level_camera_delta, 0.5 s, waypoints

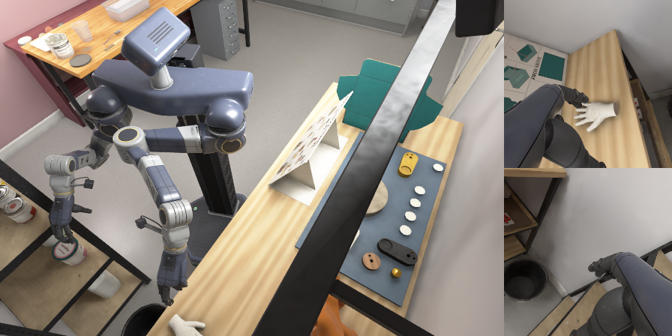R -669 902 434, 0 100 0, -23 0 -97, 96, tips 15 -12 123, 21 106 124, 4 106 125, -13 107 122, -28 104 102. L -274 850 229, 0 100 0, 23 0 97, 96, tips 15 12 123, 23 -106 124, 6 -106 125, -10 -40 66, -21 -39 60. Base. Camera 1021, -5 80 59, 100 6 0

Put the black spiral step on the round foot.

R500500500500500500500 L538505506499502496482t500487501i500516501m500513500r500500500l500500500 B500500500
